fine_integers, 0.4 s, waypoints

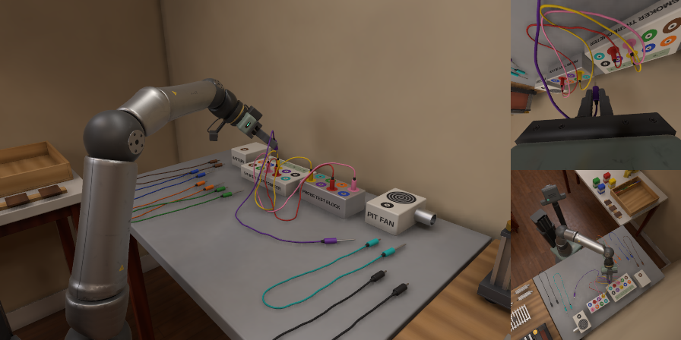R 629 -10 168, 54 -50 -68, 67 74 -1, 11. Base. Camera -184 -533 469, 76 54 -37, 57 -82 -3
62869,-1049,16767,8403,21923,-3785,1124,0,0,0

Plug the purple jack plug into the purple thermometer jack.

71719,249,12767,8632,23096,-3184,0,-6,6,0
